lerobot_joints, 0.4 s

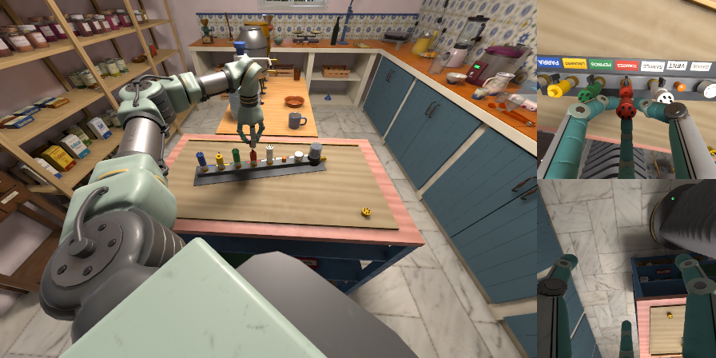R joints 108 70 -85 113 -127 137 83, 396 -381 268, 0 0 -100, 0 100 0, 142, tips 0 -82 147, 71 41 147, -71 41 147. L joints 98 63 -95 81 -124 114 -29, 509 468 166, 0 0 -100, 99 -17 0, 25, tips 0 19 146, 17 -10 146, -19 -11 146. Torso joints 360. Base. Head 39 46. Camera 88 50 574, 54 43 -73, 62 -78 0
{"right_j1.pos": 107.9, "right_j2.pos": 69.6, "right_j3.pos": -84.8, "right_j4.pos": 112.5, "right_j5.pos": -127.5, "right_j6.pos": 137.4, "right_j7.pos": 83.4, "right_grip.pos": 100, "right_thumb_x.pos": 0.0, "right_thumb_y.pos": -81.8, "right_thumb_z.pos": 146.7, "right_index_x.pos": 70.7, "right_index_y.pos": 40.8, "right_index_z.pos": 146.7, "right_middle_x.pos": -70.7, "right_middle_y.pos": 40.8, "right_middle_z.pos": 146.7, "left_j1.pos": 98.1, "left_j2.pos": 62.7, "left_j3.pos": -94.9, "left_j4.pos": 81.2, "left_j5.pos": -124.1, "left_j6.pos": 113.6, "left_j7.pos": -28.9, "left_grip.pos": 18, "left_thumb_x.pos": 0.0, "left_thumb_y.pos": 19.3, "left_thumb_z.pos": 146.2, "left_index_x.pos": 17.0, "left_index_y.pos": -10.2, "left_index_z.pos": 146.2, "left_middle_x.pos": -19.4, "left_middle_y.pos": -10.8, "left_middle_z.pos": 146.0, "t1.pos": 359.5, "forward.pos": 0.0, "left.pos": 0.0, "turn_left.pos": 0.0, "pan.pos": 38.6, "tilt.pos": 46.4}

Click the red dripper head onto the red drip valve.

{"right_j1.pos": 107.9, "right_j2.pos": 69.6, "right_j3.pos": -84.8, "right_j4.pos": 112.5, "right_j5.pos": -127.5, "right_j6.pos": 137.4, "right_j7.pos": 83.4, "right_grip.pos": 100, "right_thumb_x.pos": 0.0, "right_thumb_y.pos": -81.8, "right_thumb_z.pos": 146.7, "right_index_x.pos": 70.7, "right_index_y.pos": 40.8, "right_index_z.pos": 146.8, "right_middle_x.pos": -70.7, "right_middle_y.pos": 40.8, "right_middle_z.pos": 146.8, "left_j1.pos": 96.6, "left_j2.pos": 62.8, "left_j3.pos": -94.5, "left_j4.pos": 81.3, "left_j5.pos": -123.9, "left_j6.pos": 112.2, "left_j7.pos": -27.6, "left_grip.pos": 7, "left_thumb_x.pos": 0.0, "left_thumb_y.pos": 12.2, "left_thumb_z.pos": 143.3, "left_index_x.pos": 7.6, "left_index_y.pos": -4.7, "left_index_z.pos": 141.5, "left_middle_x.pos": -10.7, "left_middle_y.pos": -6.1, "left_middle_z.pos": 142.7, "t1.pos": 359.5, "forward.pos": 0.0, "left.pos": 0.1, "turn_left.pos": 0.0, "pan.pos": 38.6, "tilt.pos": 46.4}
